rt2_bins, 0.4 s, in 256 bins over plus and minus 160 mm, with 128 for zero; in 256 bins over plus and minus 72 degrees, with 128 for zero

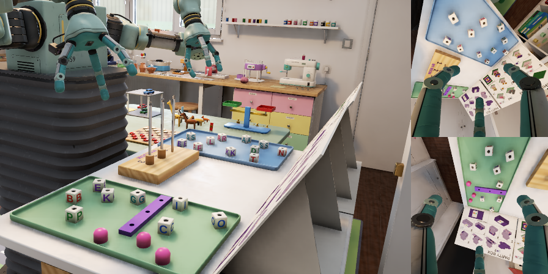R 445 -331 275, 45 -21 -87, 43 91 0, 142, tips 0 -82 147, 71 41 147, -71 41 147. L 445 209 276, 45 -21 -87, 42 91 0, 90, tips 0 59 152, 43 -25 152, -44 -25 152. Base. Camera 960 -946 395, -38 88 -28, 91 41 5

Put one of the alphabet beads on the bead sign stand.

0 128 128 128 128 128 128 0 128 128 128 128 128 128 128 128 128 128 128 128 128 128 128 187 128 117 126 113 136 123 143 136 123 128 128 128
